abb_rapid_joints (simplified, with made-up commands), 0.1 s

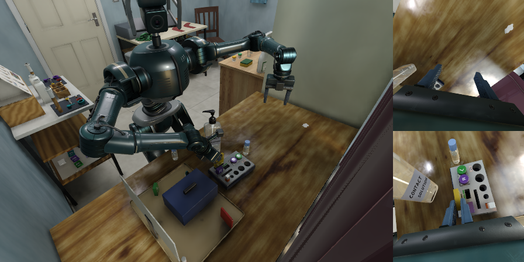R joints 91 43 -111 110 -81 38 -25, 426 -56 98, 6 56 -83, 99 -11 -1, 11. L joints 102 56 -94 97 -83 95 159, 476 297 233, 0 0 -100, 88 47 0, 78. Torso joints 348. Base. Camera 799 -509 744, -56 52 -65, 71 71 -5
T_ROB_R: MoveAbsJ [91.4,43.0,-111.2,110.0,-81.4,38.4,-24.7], v10, fine, tool0;
T_ROB_R: g_MoveTo 11.5;
T_ROB_L: MoveAbsJ [102.1,56.3,-94.0,96.7,-82.8,95.0,158.8], v10, fine, tool0;
T_ROB_L: g_MoveTo 77.6;
Set_torso [348.4];
Set_base [0.0,0.0,0.0];

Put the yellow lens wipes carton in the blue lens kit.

T_ROB_R: MoveAbsJ [91.2,43.1,-111.4,110.1,-81.9,38.2,-24.5], v30, fine, tool0;
T_ROB_R: g_MoveTo 10.2;
